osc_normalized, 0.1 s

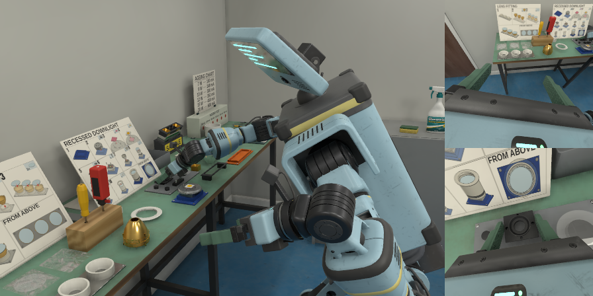R 721 -375 23, 74 -15 -66, -20 -98 0, 64. L 269 510 281, 88 -30 -38, -39 -90 -20, 110. Base. Camera 132 1167 647, 20 -94 -29, -98 -20 -3

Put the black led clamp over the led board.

[-0.005, 0.019, 0.062, 0.000, 0.000, 0.000, -0.12, 0.000, 0.000, 0.000, 0.000, 0.000, 0.000, -1.00, 0.000, 0.000, 0.000]
